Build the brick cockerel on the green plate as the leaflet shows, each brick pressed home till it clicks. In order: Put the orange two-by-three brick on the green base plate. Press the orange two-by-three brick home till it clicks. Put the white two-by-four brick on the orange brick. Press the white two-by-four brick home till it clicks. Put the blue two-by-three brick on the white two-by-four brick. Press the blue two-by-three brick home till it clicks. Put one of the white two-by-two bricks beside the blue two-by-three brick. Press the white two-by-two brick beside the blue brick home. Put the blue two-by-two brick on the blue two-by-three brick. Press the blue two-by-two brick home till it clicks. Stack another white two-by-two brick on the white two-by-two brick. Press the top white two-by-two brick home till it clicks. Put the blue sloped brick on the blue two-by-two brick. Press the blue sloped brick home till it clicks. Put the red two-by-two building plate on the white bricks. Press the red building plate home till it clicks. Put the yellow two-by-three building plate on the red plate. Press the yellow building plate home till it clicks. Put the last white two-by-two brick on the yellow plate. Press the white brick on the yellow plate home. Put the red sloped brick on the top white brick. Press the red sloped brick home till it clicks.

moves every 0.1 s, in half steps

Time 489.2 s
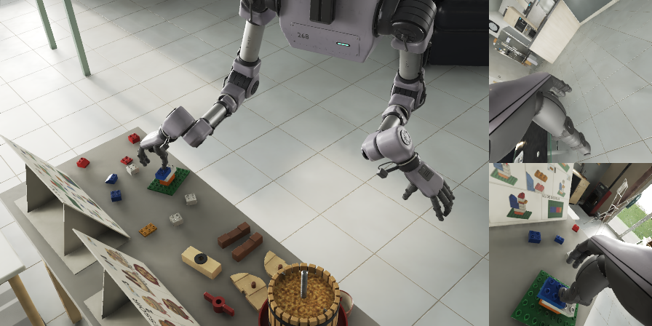C540 R411776584496600500408497538050t513515623i523580625m505579626r489540565l473538559e486734640 L615768521515598512426503568096t515512623i526395624m505394625r484394622l460398603e617729609

Rt504499502
hold
Rt504499502
R512536507t503500501i500498500m500499500
R510524506504502505500t502502500i500499500m500498499
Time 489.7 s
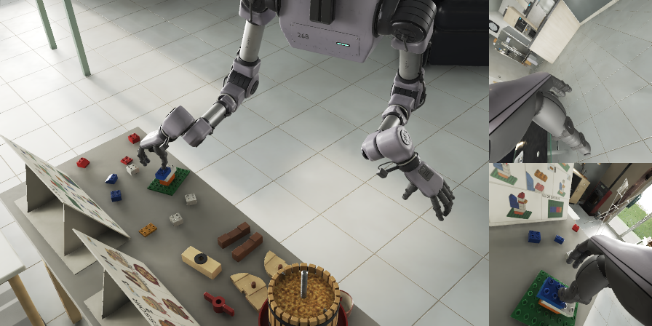C540 R411775584497600499408497538050t514515624i523579625m505579626r489540565l473538559e486734641 L615768521515598512426503568096t515512623i526395624m505394625r484394622l460398603e617729609

R508510502502502504500t502507500i500496500m500495499r500500499l500500499
R504492500502500504500t501512499i500494500m500493499r500500497l500500497
R497476501501500503500t500499500i500500501m500501500r500500501l500500501
R490468505498502503500i500502500
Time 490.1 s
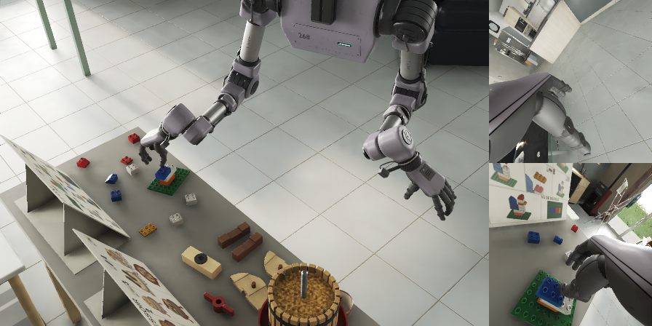C540 R411772585497600499408497539040t515521624i523576626m505575625r489540565l473538559e485734641 L616767521515598512426503568096t515512623i526395624m505394625r484394622l460398603e617729609

R485476514495504504500m500504501l500500502
R478494524490512505500
R473510533480518509500
R469518535477522512500
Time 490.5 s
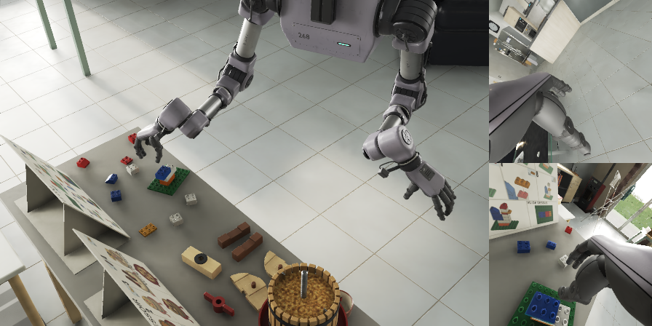C540 R406772590491599490412497548046t515516624i523577625m505578626r489540566l473538560e481732648 L616767521515598512426503568096t515512623i526395624m505394625r484394622l460398603e617729609

R472518535476524513500
R474518531475526515500
R475520529474526517500
R477522530475526518500
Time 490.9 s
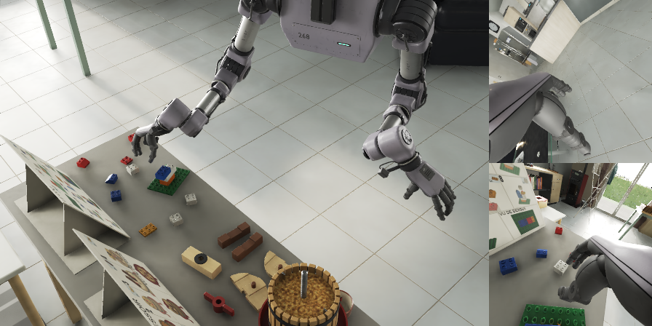C540 R400775595479595476421498562046t515516624i523577625m505578626r489540566l473538560e479728657 L616767521515598512426503568096t515512623i526395624m505394625r484394622l460398603e617729609

R477520530478524517500
R476520528481522516500
R477518526483518516500
R481514519488514512500
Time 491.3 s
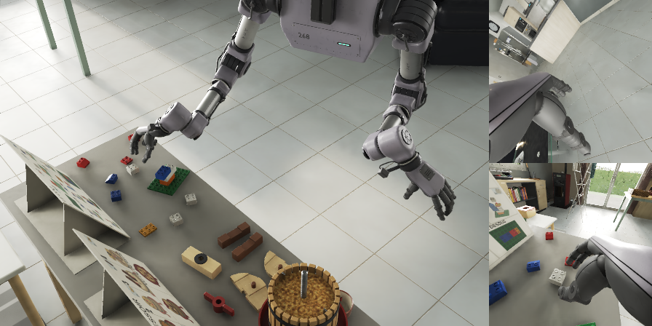C540 R394779601462587467433499574046t515516624i523577625m505578626r489540566l473538560e479727662 L616767521515598512426503568096t515512623i526395624m505394625r484394622l460398603e617729609

R487510513493508508500
R493506508
R497504505499502502500
hold
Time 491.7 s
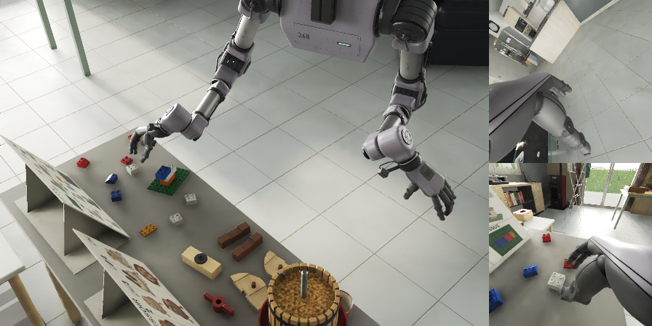C540 R393780603459585466436500577046t515516624i523577625m505578626r489540566l473538560e479726662 L616767521515598512426503568096t515512623i526395624m505394625r484394622l460398603e617729609

hold
hold
R490512494
R479524485500502500500
R475534480
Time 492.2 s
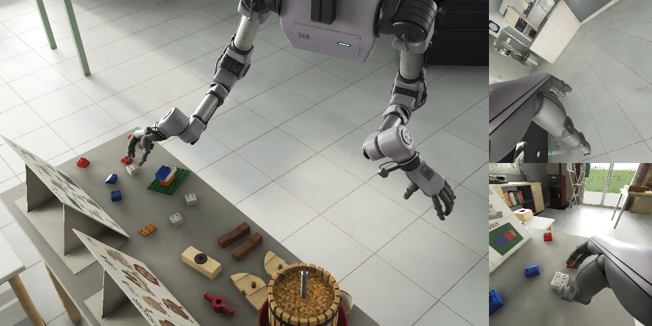C540 R390784601459585466436499577046t515516624i523577625m505578626r489540566l473538560e478727659 L616767521515598512426503568096t515512623i526395624m505394625r484394622l460398603e617729609

R476540481498502499500
R485534491
R492524498
R498514499
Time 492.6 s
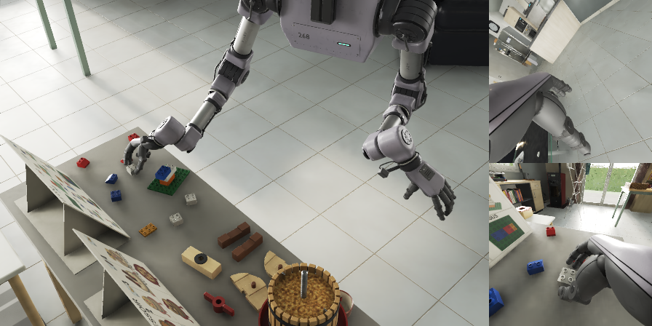C540 R387790599459585466437500577046t515516624i523577625m505578626r489540566l473538560e477729652 L616767521515598512426503568096t515512623i526395624m505394625r484394622l460398603e617729609

hold
hold
Rt500502501i500498500m500498500
Rt500505501i500495500m500494500
Rt500508500i499492500m500491500
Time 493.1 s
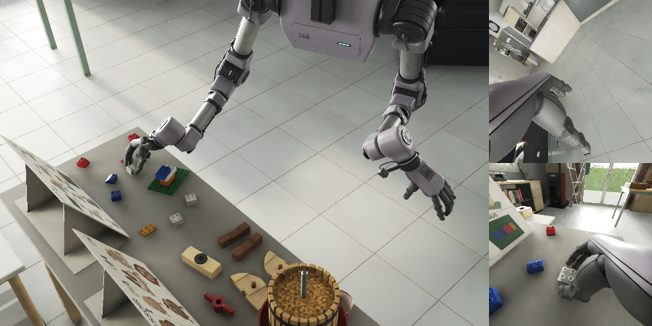C540 R387790599459585466437500577040t515520625i523574625m505575625r489540566l473538560e477730652 L616767521515598512426503568096t515512623i526395624m505394625r484394622l460398603e617729609

Rt500510500i499490500m500489500
Rt500504499i500498500m500498499
Rt501516496i499493498m500493497r500500498l500500498
Rt503529490i499487496m500488495r500500497
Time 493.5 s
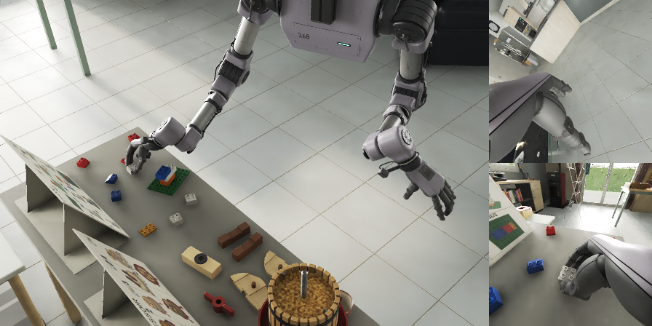C540 R387790599459585466437500577028t515526624i522569625m505569625r489540566l473538559e478730652 L616767521515598512426503568096t515512623i526395624m505394625r484394622l460398603e617729609

Rt502526492r500500497l500500497
R500496500t503525492i499486497m500487496r500500497
R500480500500498500500r500500497l500500498
R506462501500496500500t503524492i499487496m500488496r500500497l500500498
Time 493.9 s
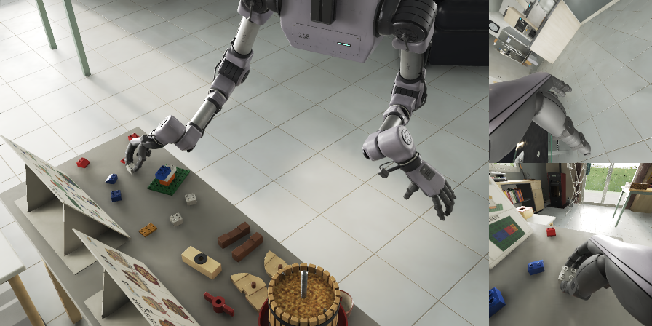C540 R387788599459585466436500577026t515527624i522568625m505568625r489541561l473538556e477729653 L616767521515598512426503568096t515512623i526395624m505394625r484394622l460398603e617729609

R526446499500486500500t503523492i499488496m500489496r500500497l500500498
R551438496500474500500t502521494i499489497m500490497r500501497l500500498
R578450496500466500500t503521493r500501497l500501498
R590472494500464500500t503524492i499488497m500488496l500501498
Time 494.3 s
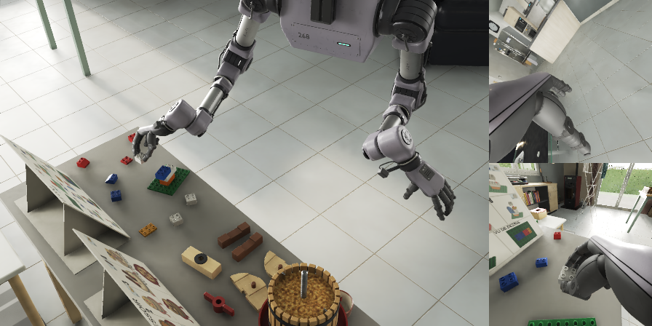C540 R400777598466585459423500564026t515527624i522568625m505568625r488541557l473538553e480725666 L616767521515598512426503568096t515512623i526395624m505394625r484394622l460398603e617729609

R598484489500462500500t503526491i499486496m500487495r500501498l500501498
R596486484500462500500
R584486474500468500500r500501499l500501499
R565488467500476500500
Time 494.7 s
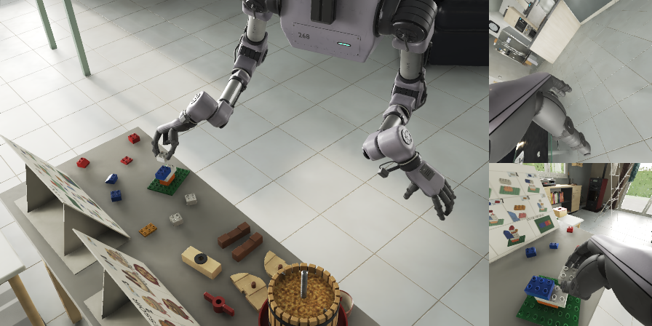C540 R419774593477585453410500543026t515527624i522568625m505568625r488543556l472539551e494724674 L616767521515598512426503568096t515512623i526395624m505394625r484394622l460398603e617729609

R538502472498484499500t502522493i499488497m500489496l500501499
R515516486t502517495i499491497m500492497
R502518497
R498512499t502517495
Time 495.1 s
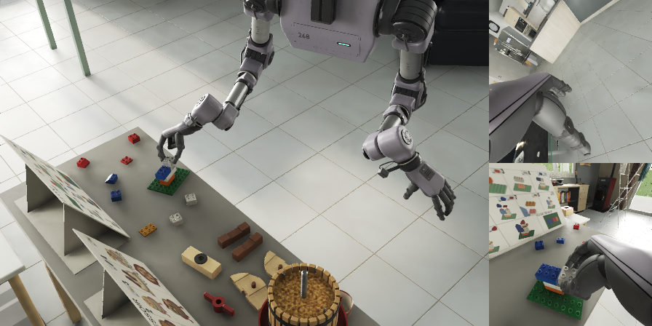C540 R422776590480585451408500539026t515527624i522568625m505569625r488543556l472540551e499725672 L616767521515598512426503568096t515512623i526395624m505394625r484394622l460398603e617729609

Rt502518495m500491497
Rt502519494i499489497
R500500500t502520494m500490497
hold
Rt502521493
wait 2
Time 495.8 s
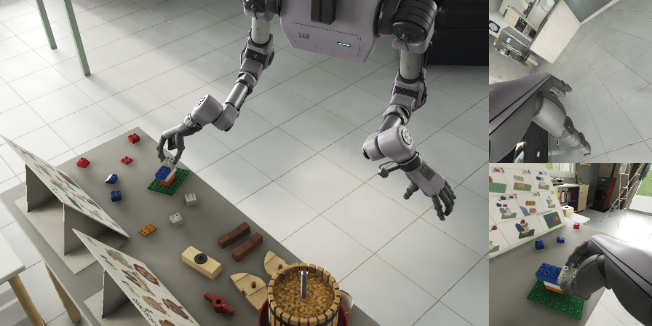C540 R422776590480585451408500539026t515527624i522568625m505569625r488543556l472540551e499726672 L616767521515598512426503568096t515512623i526395624m505394625r484394622l460398603e617729609

R499502497502500501500
R501504494
R501506494
R500506496
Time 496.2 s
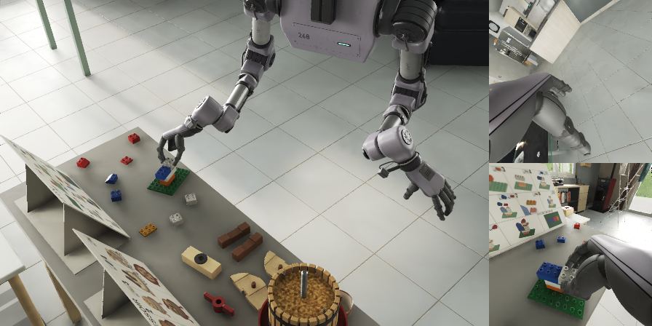C540 R422777589479585452408500539026t515527624i522568625m505569625r488543556l472540551e500726671 L616767521515598512426503568096t515512623i526395624m505394625r484394622l460398603e617729609

R498502499
hold
hold
R500500500502500501500
hold
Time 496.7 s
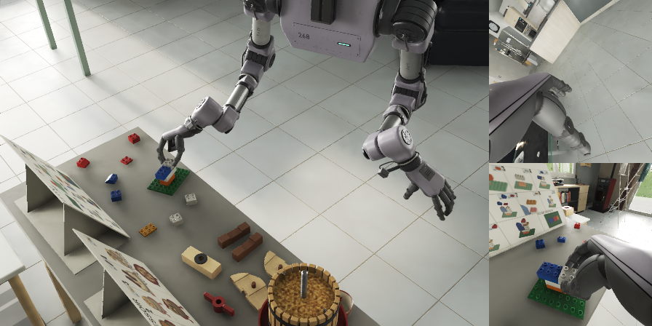C540 R422778589479585452408499539026t515527624i522568625m505569625r488543556l472540551e500727670 L616767521515598512426503568096t515512623i526395624m505394625r484394622l460398603e617729609

hold
hold
R498500499501500498500
R497502498503500499500
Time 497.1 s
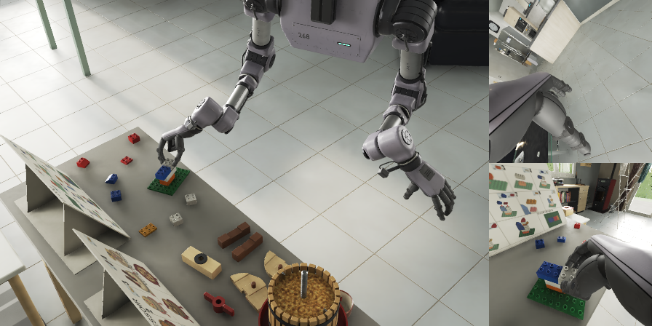C540 R422778589479586453408499539026t515527624i522568625m505569625r488543556l472540551e500727670 L616767521515598512426503568096t515512623i526395624m505394625r484394622l460398603e617729609

R497502498503500499500
hold
R500502500
R499504502
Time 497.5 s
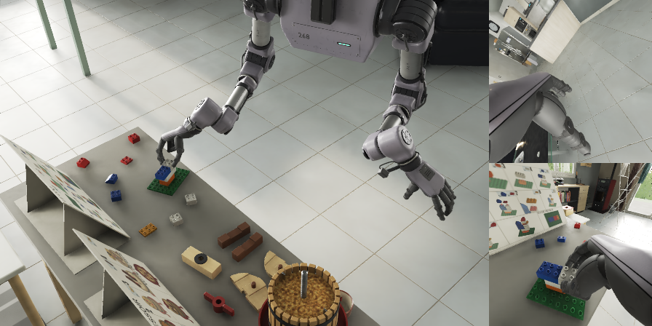C540 R422778589480586453408499539026t515527624i522568625m505569625r488543556l472540551e500727669 L616767521515598512426503568096t515512623i526395624m505394625r484394622l460398603e617729609

hold
R499504502
R500506500
R502506501t503522493i499488497m500489496
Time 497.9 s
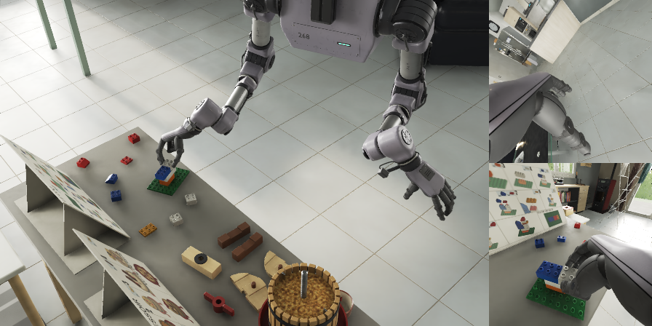C540 R421779589479586453408499539026t515527624i522568625m505568625r488543556l472540551e500727669 L616767521515598512426503568096t515512623i526395624m505394625r484394622l460398603e617729609

R502506501t503526491i499486496m500487495
Rt503529489i499484495m500485494
R502506501501502498500t503530489
hold
hold
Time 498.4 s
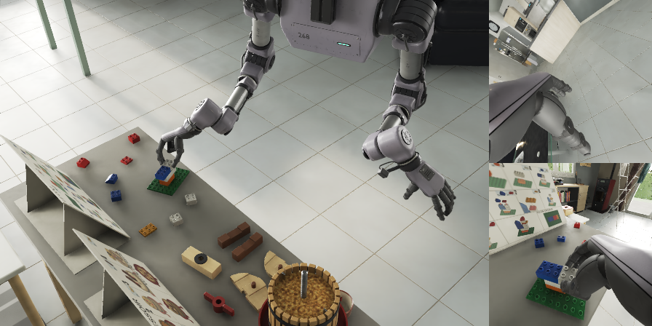C540 R421779589479586454408499539026t515527624i522568625m505568625r488543556l472540551e500727669 L616767521515598512426503568096t515512623i526395624m505394625r484394622l460398603e617729609

hold
R500502500t503528490i499485496
R500500500t502522493i499489497m500489496
Rt501508498i500496499m500496499
R500500500t501500500i500501500m500501500
Rt500499500
Ri500501500
Rt500499500m500501500
Rt500498500i500503500m500503500
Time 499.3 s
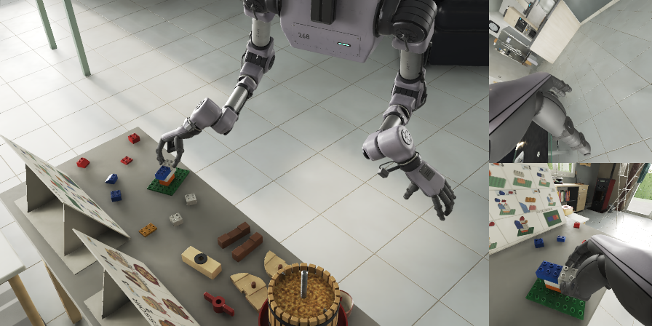C540 R421779589480586454408499539031t515524624i523570625m505571625r488543556l472540551e500727669 L616767521515598512426503568096t515512623i526395624m505394625r484394622l460398603e617729609

Rt500492500i501507500m500507500r500499503l500499502
Rt500489500i501510500m500509500r500499505l501498505
Rt500492500m500506500r500499505l501498506
Ri500503500r500499506l500499505
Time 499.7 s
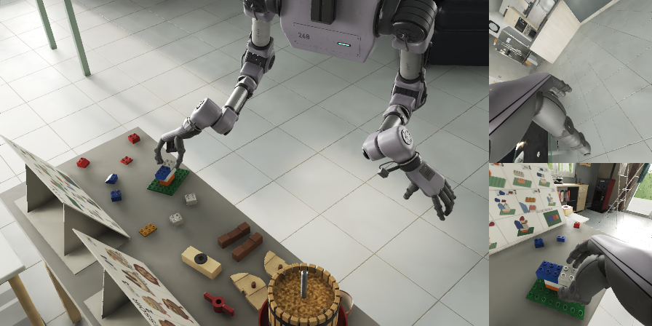C540 R421779589480586454408499539050t515515624i523580625m505579625r488541561l473538556e500727669 L616767521515598512426503568096t515512623i526395624m505394625r484394622l460398603e617729609

Rr500499505l500500504
Rr500499504
hold
R500496500
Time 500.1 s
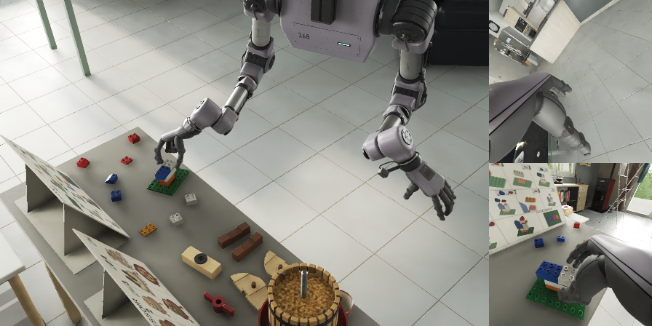C540 R421778589480586454408499539051t515514624i523580625m505579625r489540566l473538559e500727669 L616767521515598512426503568096t515512623i526395624m505394625r484394622l460398603e617729609

R498484499507500497500
R496472500515500495500
R487468502523500493500
R479474504530500490500
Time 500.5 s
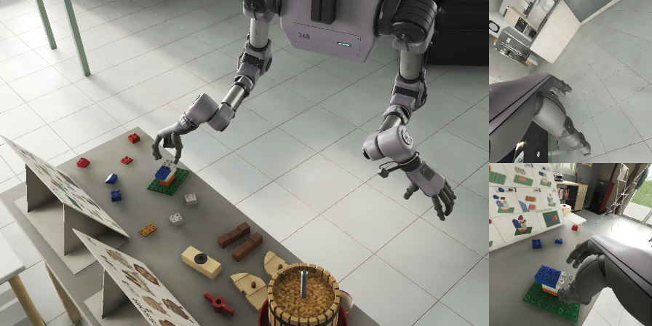C540 R420773590483592465408498539051t515514624i523580625m505579625r489540566l473538559e497728667 L616767521515598512426503568096t515512623i526395624m505394625r484394622l460398603e617729609

R473484507532500486500
R473494507531500488500
R474504508524500491500
R481510505518500494500
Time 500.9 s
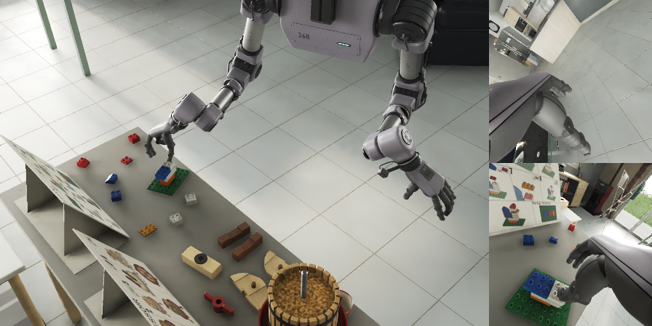C540 R415773592491598483408498539051t515514624i523580625m505579625r489540566l473538559e488730660 L616767521515598512426503568096t515512623i526395624m505394625r484394622l460398603e617729609

R489514503
R496516500504500500500
R501518498
R504520498502502501500
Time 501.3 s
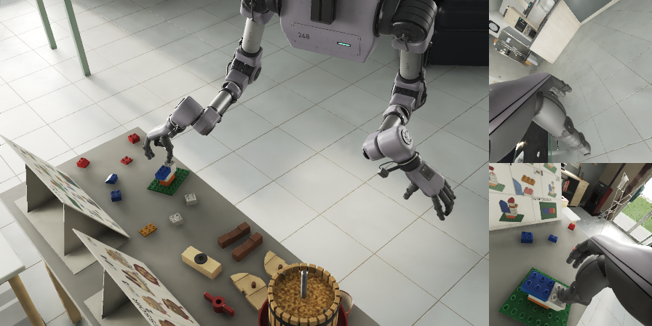C540 R414775592491599486408497539051t515514624i523580625m505579625r489540566l473538559e488731657 L616767521515598512426503568096t515512623i526395624m505394625r484394622l460398603e617729609

R505524499501502503500
R507528500502502504500t501500501
R509532501
R509536501
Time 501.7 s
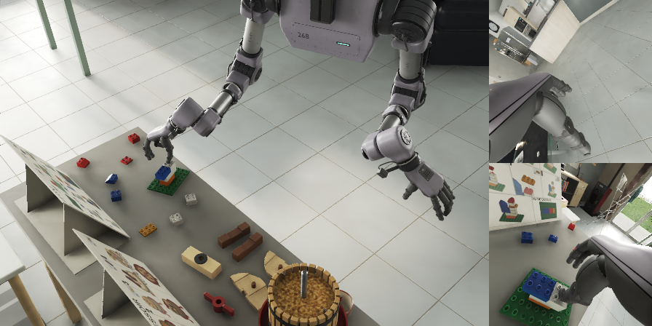C540 R414775592491599486408497539050t513515623i523580625m505579625r489540566l473538559e489731656 L615767521515598512426503568096t515512623i526395624m505394625r484394622l460398603e617728609

hold
Rt504499502
hold
hold
R508524502t503500501
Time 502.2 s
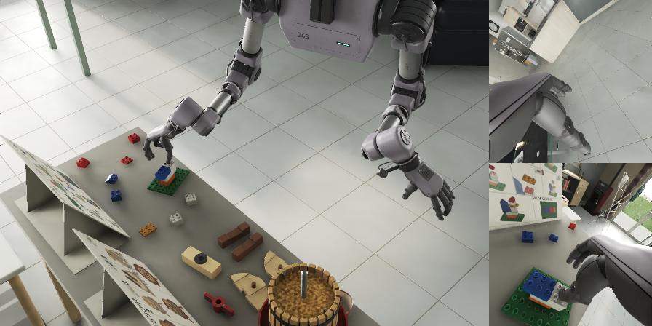C540 R414775591492599486408498539049t513515624i523580625m505579625r489540566l473538559e488731656 L615768521515598512426503568096t515512623i526395624m505394625r484394622l460398603e617729609

R507510504501502503500t503504500i500498500m500497500
R504494505t502510499i500495500m500495499r500500497l500500498
R500478504500500504500t501512499i499493500m500493499
R492466498498502503500t500496500i500500501m500501500r500500501l500500501
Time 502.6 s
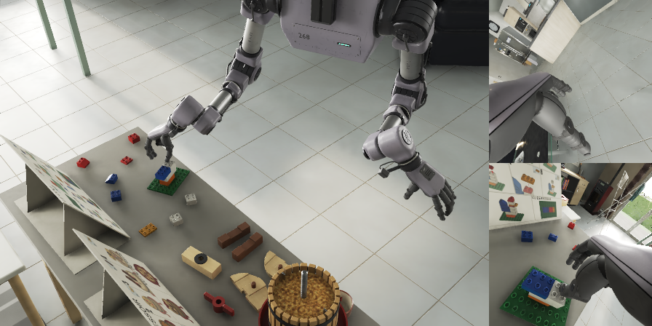C540 R414774592492599486408498539035t515524623i523575625m505574624r489540563l473538558e487731658 L616767521515598512426503568096t515512623i526395624m505394625r484394622l460398603e617729609

R484468488498506503500i500503500
R472482476493516503500m500504501
R462494466490526505500
R459500463487532506500
